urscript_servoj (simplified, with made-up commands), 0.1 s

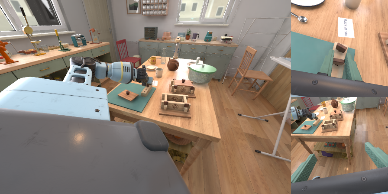R joints 75 65 -1 139 -69 65 0, 378 -185 355, 38 84 -40, 92 -40 3, 110. L joints 99 98 -85 93 -137 45 74, 451 763 82, 47 58 -66, 78 -63 0, 25. Torso joints 325. Base. Head 69 37. Camera 171 82 490, 28 75 -60, 94 -35 0
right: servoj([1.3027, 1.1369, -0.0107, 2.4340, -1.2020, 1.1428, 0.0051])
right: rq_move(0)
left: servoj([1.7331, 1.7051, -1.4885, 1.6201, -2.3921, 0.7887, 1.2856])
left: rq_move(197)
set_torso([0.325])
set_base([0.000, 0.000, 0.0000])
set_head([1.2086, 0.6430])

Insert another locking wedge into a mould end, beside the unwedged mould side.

right: servoj([1.3017, 1.1371, -0.0097, 2.4341, -1.2017, 1.1427, 0.0047])
left: servoj([1.7508, 1.7282, -1.4298, 1.6433, -2.3357, 0.8425, 1.2115])
left: rq_move(255)
